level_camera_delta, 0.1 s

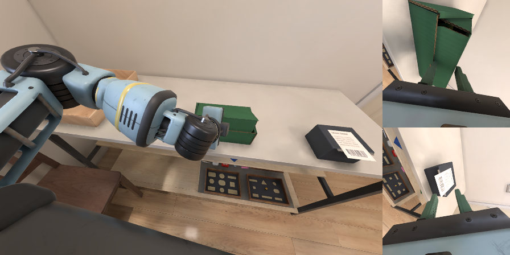R 508 293 137, 14 49 86, 7 -87 49, 42. L 98 315 309, 43 53 73, 9 -83 55, 44. Base. Camera 426, 0 74 67, 100 0 0

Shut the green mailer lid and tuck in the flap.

R500500501500500500500 L499505495467499504509 B500500500
